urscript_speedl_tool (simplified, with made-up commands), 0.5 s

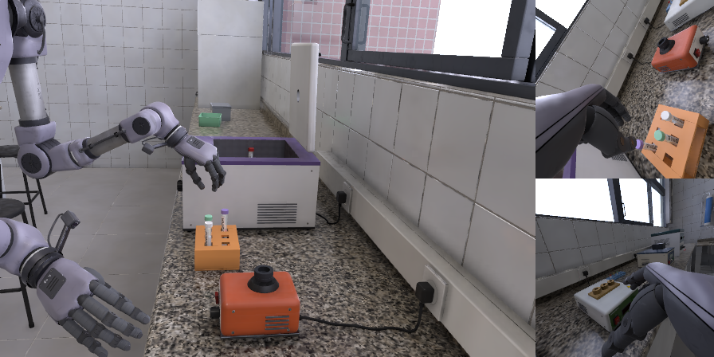R -193 401 580, 76 63 17, 43 -28 -86, 96, tips 15 -12 123, 26 105 124, 5 106 125, -16 106 122, -40 102 103. L -143 363 1111, 24 94 23, -91 14 40, 27, tips 15 -26 124, 22 -68 126, 5 -68 125, -11 -40 66, -27 -37 60. Base. Camera 1391, 1 29 96, 100 -4 0

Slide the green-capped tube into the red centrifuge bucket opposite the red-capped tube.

right: speedl(in_tool([0.000, 0.000, 0.000, 0.00, 0.00, 0.00]), a=5)
right: rq_move(0)
right: set_thumb([0.000, 0.000, 0.000])
right: set_index([0.000, 0.000, 0.000])
right: set_middle([0.000, 0.000, 0.000])
right: set_ring([0.000, 0.000, 0.000])
right: set_little([0.000, 0.000, 0.000])
left: speedl(in_tool([0.040, 0.010, 0.079, 0.00, 0.00, 0.00]), a=5)
left: rq_move(182)
left: set_thumb([0.000, 0.000, 0.000])
left: set_index([0.000, 0.000, 0.000])
left: set_middle([0.000, 0.000, 0.000])
left: set_ring([0.000, 0.000, 0.000])
left: set_little([0.000, 0.000, 0.000])
set_base([0.000, 0.000, 0.000])
